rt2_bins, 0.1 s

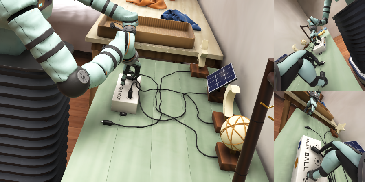R 400 105 59, -7 5 -100, 57 82 0, 45, tips 13 0 103, 13 78 105, 6 36 63. L 349 384 51, -15 -33 -93, -36 90 -26, 17, tips 13 -19 91, 14 -60 91, 5 -37 62. Camera 440 -1141 605, -1 90 -43, 99 6 12

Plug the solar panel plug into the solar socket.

0 130 131 133 128 128 128 110 128 128 128 128 127 126 128 128 128 128 128 128 128 128 128 201 128 128 128 128 128 128 128 128 128
